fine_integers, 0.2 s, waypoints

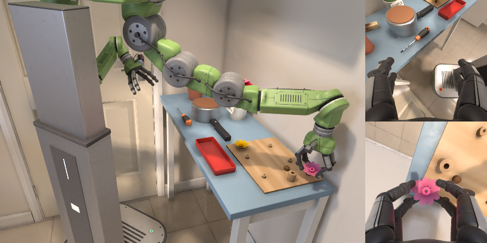R 232 -784 60, 5 -2 -100, 30 95 0, 40, tips 18 -28 146, 18 28 146, -18 22 145, -18 -21 145. L 364 36 150, -1 -69 -73, -100 0 2, 126, tips 18 74 147, 18 -74 147, -18 -74 147, -18 74 147. Base. Camera -639 -762 644, 76 44 -48, 51 -86 2
23207,-78443,6028,4757,30506,-156,4001,1848,-2823,14632,1842,2778,14636,-1842,2159,14516,-1842,-2138,14519,36439,3553,14995,17840,-17624,6844,12610,1842,7401,14657,1842,-7408,14653,-1843,-7408,14653,-1842,7409,14653,0,0,0

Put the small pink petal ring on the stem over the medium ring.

23177,-78334,7483,4758,30525,-84,2539,1848,-2395,14569,1842,2099,14540,-1842,2173,14505,-1842,-2104,14517,36433,3586,14995,17835,-17619,6852,12610,1842,7402,14656,1842,-7410,14652,-1842,-7410,14652,-1842,7410,14653,12,-8,4
